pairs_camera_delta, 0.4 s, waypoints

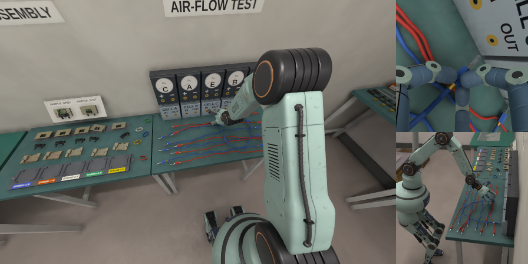R 131 -93 858, -12 -9 99, 78 -62 4, 8, tips 0 -15 133, 6 3 130, -12 7 133. Base. Head -10 54. Camera 693, 0 -59 -81

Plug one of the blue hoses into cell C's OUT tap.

position x=-4 y=-14 z=+16 rotation rx=+1.3 ry=+0.2 rz=+0.6 grip=-8 thumb thumb_x=+0 thumb_y=+6 thumb_z=-5 index index_x=+1 index_y=+1 index_z=+2 middle middle_x=+8 middle_y=-8 middle_z=-8 | head pan=-0.1 tilt=-0.1
